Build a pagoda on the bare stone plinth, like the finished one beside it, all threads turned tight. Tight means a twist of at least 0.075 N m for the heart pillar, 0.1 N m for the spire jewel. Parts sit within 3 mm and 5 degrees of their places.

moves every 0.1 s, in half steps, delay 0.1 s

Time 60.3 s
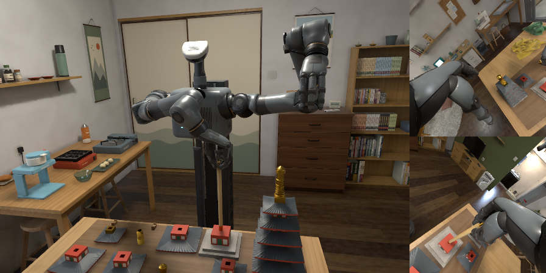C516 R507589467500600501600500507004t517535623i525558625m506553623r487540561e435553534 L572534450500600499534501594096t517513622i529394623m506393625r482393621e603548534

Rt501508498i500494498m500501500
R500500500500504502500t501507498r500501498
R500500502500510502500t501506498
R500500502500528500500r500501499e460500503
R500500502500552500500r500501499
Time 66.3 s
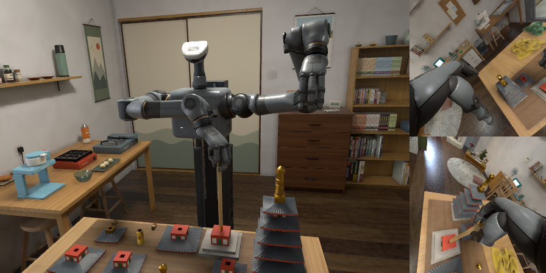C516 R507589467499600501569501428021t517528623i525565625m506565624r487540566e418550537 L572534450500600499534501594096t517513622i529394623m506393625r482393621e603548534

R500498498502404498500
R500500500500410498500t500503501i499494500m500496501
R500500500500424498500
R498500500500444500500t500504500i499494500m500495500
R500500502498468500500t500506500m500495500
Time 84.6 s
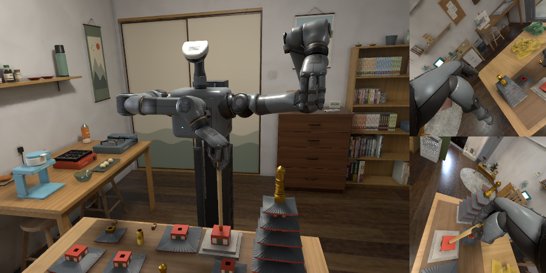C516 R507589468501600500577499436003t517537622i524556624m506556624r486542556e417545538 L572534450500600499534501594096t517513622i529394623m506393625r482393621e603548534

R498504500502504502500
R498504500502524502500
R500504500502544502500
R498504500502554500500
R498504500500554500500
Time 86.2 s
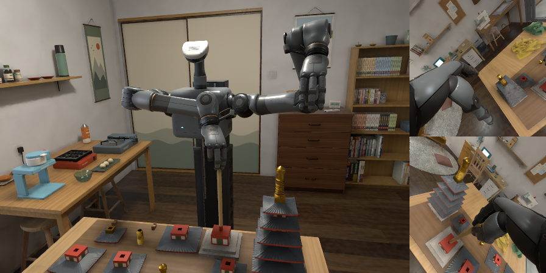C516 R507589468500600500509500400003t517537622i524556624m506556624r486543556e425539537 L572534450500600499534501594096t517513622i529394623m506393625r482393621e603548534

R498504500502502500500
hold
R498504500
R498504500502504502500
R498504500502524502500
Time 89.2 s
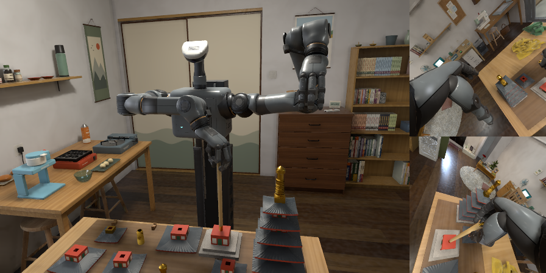C516 R506589468499600501576501435022t517528623i525566624m506566625r487540566e417544537 L572534450500600499534501594096t517513622i529394623m506393625r482393621e603548534

R498500500500416500500t500504500i500496500m500495500
R500500500500428500500m500495500
R500500500500448500500i500496501m500495500
R500500500500472500500t500503501i500496500m500495500
Ri499495500m500495500
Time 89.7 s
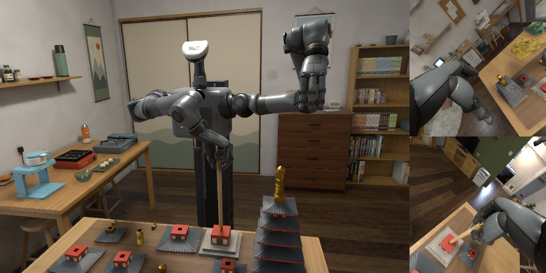C516 R507589467500600501600500501013t517532623i525562625m506560625r487540566e430551535 L572534450500600499534501594096t517513622i529394623m506393625r482393621e603548534

Rt500504501i499494500m500494500
Rt500506500i499494500m500499500
Rt500503499i500498499m500498499
R498500500t502516494i499491496m500491495r500501499
Rt504528487i499485493m500484491r500500497
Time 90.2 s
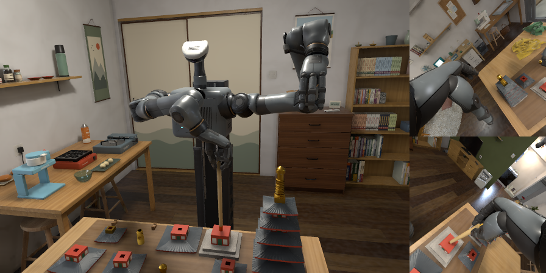C516 R507589468500600501600500503007t517534625i524557626m506557626r487540566e432551534 L572534450500600499534501594096t517513622i529394623m506393625r482393621e603548534

Rt503527488m500485492
Rm500486493r500500497
Rr500500497
Rr500500497
Rr500500497
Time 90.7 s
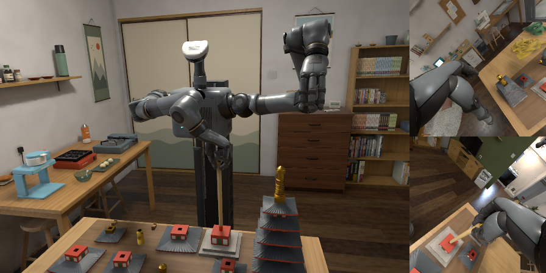C516 R507589467500600501600500503004t517536623i524557625m506556625r487540562e432551534 L572534450500600499534501594096t517513622i529394623m506393625r482393621e603548534

R498500500500518500500e478492501
R498502502500546500500r500501497
R498502502500566500500t504527488i499485494m500485492
R498502502500570500500t506531486i499483493m500483491
R498504500500552500500t507534483i499482492m500481489r500501499
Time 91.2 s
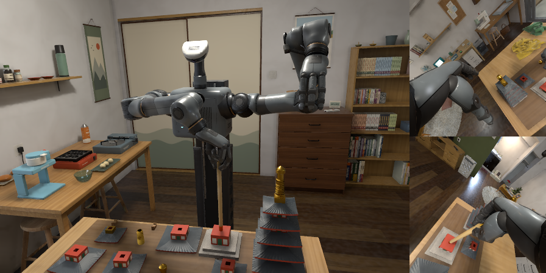C516 R507589468501600501595500468003t514536623i524556624m506557625r487541557e423549536 L572534450500600499534501594096t517513622i529394623m506393625r482393621e603548534

R498504500500526500500t509536482m500479488
Rr500502499
hold
hold
R498502498502510502500
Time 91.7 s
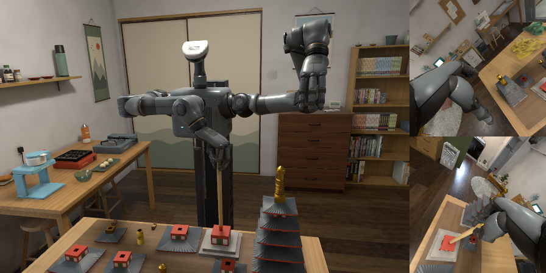C516 R507589468501600500588499452003t513537623i524554624m506557625r486543556e418547537 L572534450500600499534501594096t517513622i529394623m506393625r482393621e603548534

R498502498502524502500t511536481e496482504
R498504500500534502500
R496502500500538500500
R496502498500528500500
Rt513535481m500478487
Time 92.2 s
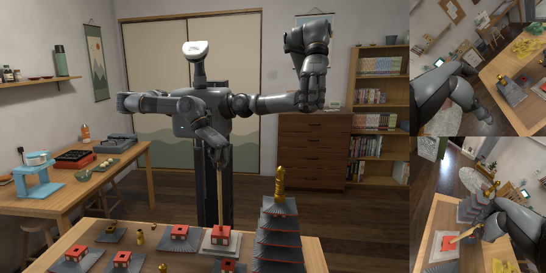C516 R507589468501600500573499432002t512537623i524554624m506557625r486543556e417543538 L572534450500600499534501594096t517513622i529394623m506393625r482393621e603548534

R496502498502504502500
hold
hold
R496502500500488502500
R496502500500470502500t514534483i499485493m500479488
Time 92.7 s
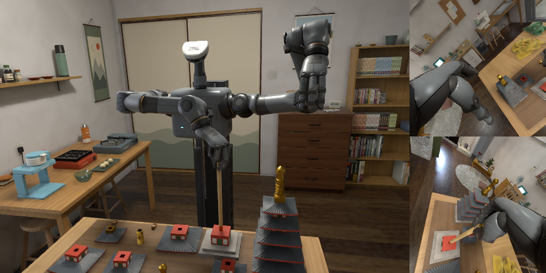C516 R507589468501600501571500430002t513537623i524554624m506557625r486543556e417542538 L572534450500600499534501594096t517513622i529394623m506393625r482393621e603548534

R496502498502460500500t507517494i499492497m500489495
R498502500502460500500t499500500i500499500m500501500
R498502500502470500500t497499499i500500499
R498504500502484500500t497499499i500500499m500502500
R498502500500492500500t498499499i500501499m500502499
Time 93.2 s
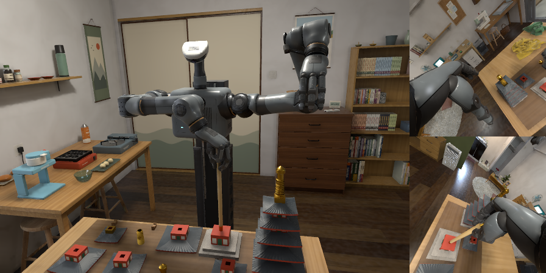C516 R507589468501600501589500455007t514535623i524557624m506559626r486543556e419546537 L572534450500600499534501594096t517513622i529394623m506393625r482393621e603548534

Rm500502500
R498482500t501493500i501507500m500507499r500499503e502486500
R500452500t503493501i501510501m500509500r500499505e508468500
R486430502502504498500t503494501i501510500m500506499r500499505e494466506
R464428509504514496500t502492501i501509500m500507500r500499505
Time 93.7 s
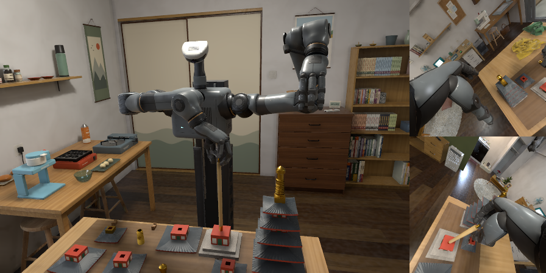C516 R506583468501600501590500457022t515528623i525566625m506567625r487542560e420544537 L572534450500600499534501594096t517513622i529394623m506393625r482393621e603548534

R431446514504526492500t501488500i501511500m500510500r500499505
R399476520506536488500t501484500i501514500m500514500r500499504
R385508522509544482500t501483500i501516500m500516500r500499503
R389536520511550480500t501485500i501514500m500514500e392516566
R413566517511552482500
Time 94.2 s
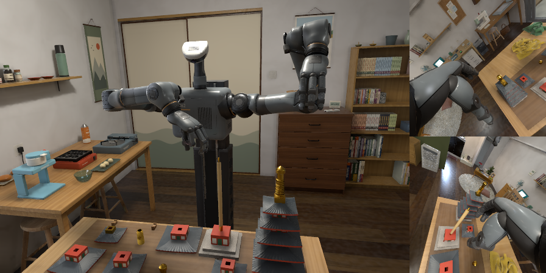C516 R484576472513599505572494431061t517508624i527586625m506586625r487540566e399541546 L572534450500600499534501594096t517513622i529394623m506393625r482393621e603548534

R444592512511550482500t500495500
R468610509511546482500
R478618503511544484500
R482618503508544486500
R484618503509544484500
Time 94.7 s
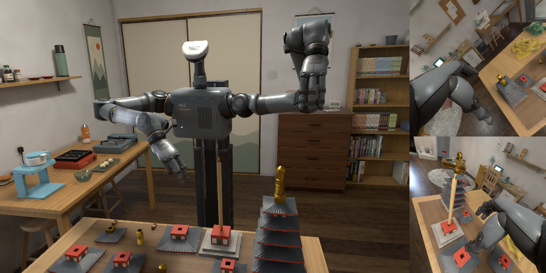C516 R472603475530595504533494406074t517501624i528592625m506592625r487540567e384553558 L572534450500600499534501594096t517513622i529394623m506393625r482393621e603548534

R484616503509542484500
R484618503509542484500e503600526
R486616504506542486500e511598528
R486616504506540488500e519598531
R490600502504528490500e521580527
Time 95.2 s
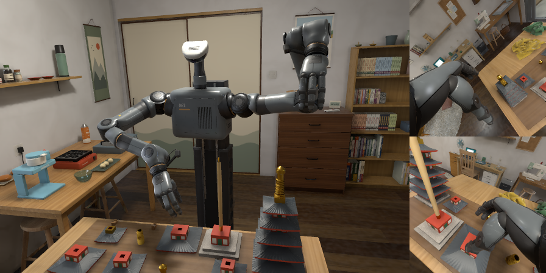C516 R468635476543590497494499400074t517501624i528592625m506592625r487540567e384578564 L572534450500600499534501594096t517513622i529394623m506393625r482393621e603548534

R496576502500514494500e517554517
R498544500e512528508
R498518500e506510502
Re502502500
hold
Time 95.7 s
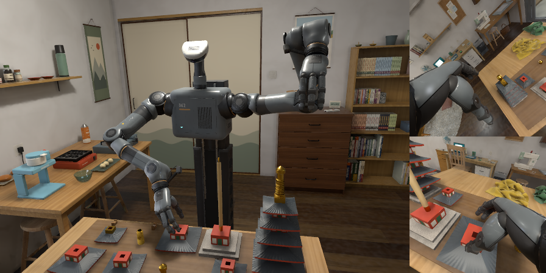C516 R467649477546589493485500401074t517501624i528592625m506592625r487540567e388591568 L572534450500600499534501594096t517513622i529394623m506393625r482393621e603547534

hold
hold
hold
R475478515500498500500
R453464530502496500500
R459492527502496500500
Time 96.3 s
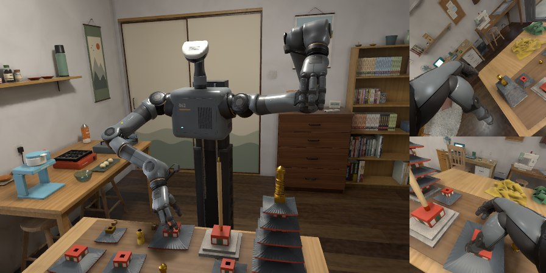C516 R464646479545589494485500401074t517501624i528592625m506592625r487540567e386589570 L572534450500600499534501594096t517513622i529394623m506393625r482393621e603548534

R477528515
R492530506500498500500
hold
hold
hold
